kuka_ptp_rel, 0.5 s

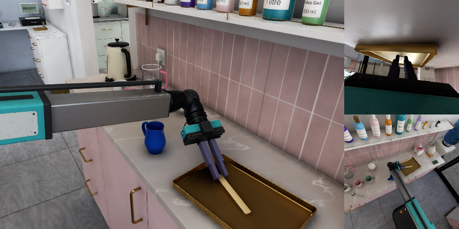R joints -1 82 321 -55 -94 -77, 844 -209 904, -14 -82 -55, 98 -18 0, 17. Torso joints 653. Camera 386 -646 1413, 49 75 -45, 84 -54 1

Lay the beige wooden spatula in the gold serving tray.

GRIP(35.9)
